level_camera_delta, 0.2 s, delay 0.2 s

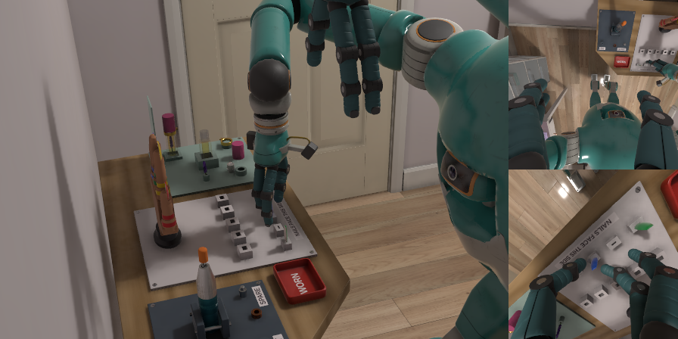R 4 652 1048, 0 100 0, -39 0 -92, 40, tips 0 -19 146, 12 58 147, -12 18 146. L 76 276 697, 0 100 0, -25 0 97, 126, tips 0 75 145, 12 -74 147, -12 -74 147. Base. Camera 1484, -3 49 87, 100 5 0

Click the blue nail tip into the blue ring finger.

R500500500500500500494t500505500i500500500m500497500 L500500500
